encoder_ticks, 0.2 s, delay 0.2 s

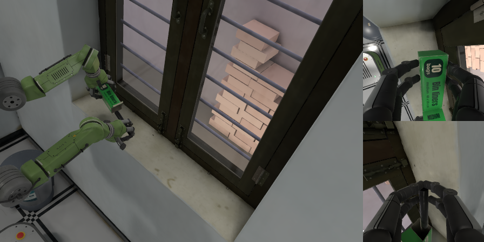R joints -2 -33 84 48 165 58 0, 644 -172 66, 77 4 -64, -63 25 -73, 0, tips 18 -5 147, 18 6 148, -18 16 146, -18 -15 146. L joints -18 30 39 46 126 124 -44, 679 57 117, 30 10 -95, 92 -28 26, 48, tips 19 48 146, 18 -16 147, -18 -14 147, -18 50 147. Torso joints 787. Camera 41 -814 1069, 59 38 -71, 66 -74 15
2021,1675,3004,2598,3930,2705,2048,0,18,-5,147,18,6,148,-18,16,146,-18,-15,146,1847,2390,2497,2567,3480,3458,1543,48,19,48,146,18,-16,147,-18,-14,147,-18,50,147,787

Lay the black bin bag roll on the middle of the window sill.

2112,1862,3026,2423,3909,2972,1814,0,18,8,140,18,-14,137,-18,-1,140,-18,1,140,1873,2456,2412,2536,3563,3416,1638,33,18,37,146,18,-2,141,-18,1,141,-18,39,147,787
